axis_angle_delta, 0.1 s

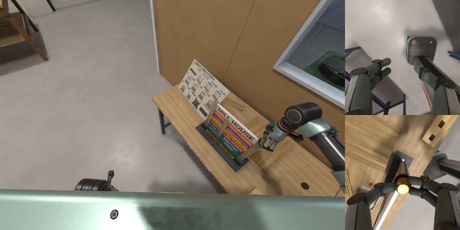R 386 -430 329, 0 0 -100, -90 43 0, 21, tips 0 -20 129, 12 18 131, -12 18 131. L 152 251 241, 0 3 -100, -4 -100 -3, 49, tips 0 34 146, 12 -32 146, -12 -32 146. Base. Camera 121 0 943, 55 1 -83, 2 -100 0

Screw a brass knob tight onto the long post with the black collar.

right position: -0.1 0.0 0.0; rotation: -0.01 0.00 -1.00 27.2; gripper: 0.5; thumb: 0.0 0.6 -0.4; index: 0.0 -0.4 -0.3; middle: 0.0 -0.4 -0.2
left position: 0.0 0.0 0.0; gripper: 5.0; thumb: 0.0 0.0 0.0; index: 0.0 0.0 0.0; middle: 0.0 0.0 0.0
base: 0.0 0.0 0.0
